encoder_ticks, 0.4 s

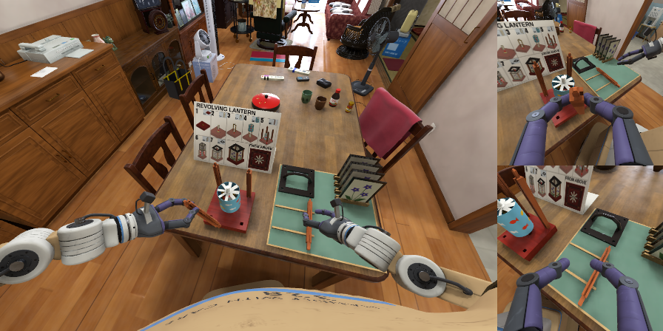R joints -15 50 -43 122 19 -42 133, 327 -267 905, 70 16 -70, 14 -99 -9, 31, tips 0 -24 146, 0 23 147. L joints 38 57 -78 120 -10 -12 151, 354 106 1012, 42 -77 -49, -83 -54 15, 11, tips 0 10 145, 0 -17 146. Torso joints 642. Base. Head -9 51. Camera 88 -12 1506, 62 -10 -78, -16 -99 0
1878,2614,1553,3439,2266,1571,3560,31,0,-24,146,0,23,147,2478,2701,1164,3419,1933,1906,3771,11,0,10,145,0,-17,146,642,0,0,2048,1945,2629

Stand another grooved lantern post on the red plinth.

1944,2389,1542,3205,2401,1437,3520,31,0,-24,146,0,24,146,2493,2532,1176,3410,1878,1470,3917,0,0,-16,129,0,24,120,642,0,0,2048,1944,2629
